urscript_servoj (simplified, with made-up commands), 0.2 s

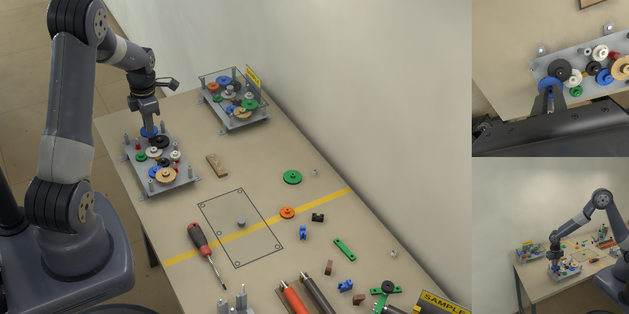R joints -50 42 89 0 49 50, 349 348 913, -1 -1 -100, 1 -100 1, 13. Torso joints 534. Base. Camera 78 -800 1907, 31 65 -70, 90 -44 -1
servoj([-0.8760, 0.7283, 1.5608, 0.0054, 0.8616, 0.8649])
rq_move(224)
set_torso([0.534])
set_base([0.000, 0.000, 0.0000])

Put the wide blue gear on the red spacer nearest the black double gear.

servoj([-0.8766, 0.7391, 1.5597, 0.0054, 0.8511, 0.8654])
rq_move(255)
